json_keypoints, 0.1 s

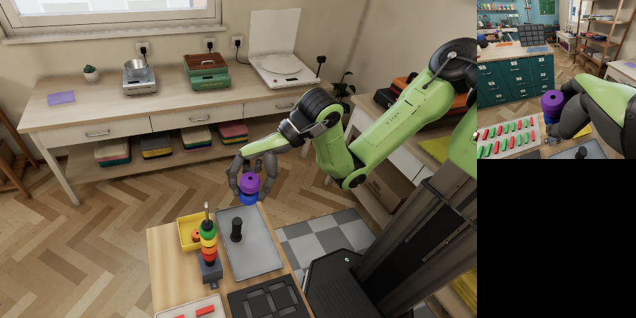R 594 -143 371, 33 43 -84, 79 -61 0, 36, tips 15 22 124, 24 72 125, 6 72 125, -10 42 56. Base. Camera 772 172 815, -31 -65 -69, -92 38 5
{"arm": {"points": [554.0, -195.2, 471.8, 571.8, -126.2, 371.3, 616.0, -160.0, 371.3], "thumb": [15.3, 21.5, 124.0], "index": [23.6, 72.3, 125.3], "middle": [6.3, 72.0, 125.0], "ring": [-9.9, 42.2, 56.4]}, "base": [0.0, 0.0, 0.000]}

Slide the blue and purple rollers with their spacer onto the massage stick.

{"arm": {"points": [597.4, -207.4, 484.8, 623.4, -143.8, 384.4, 654.9, -169.7, 384.4], "thumb": [16.5, 34.9, 121.4], "index": [22.9, 65.0, 123.5], "middle": [6.2, 64.7, 123.0], "ring": [-9.8, 41.4, 56.8]}}
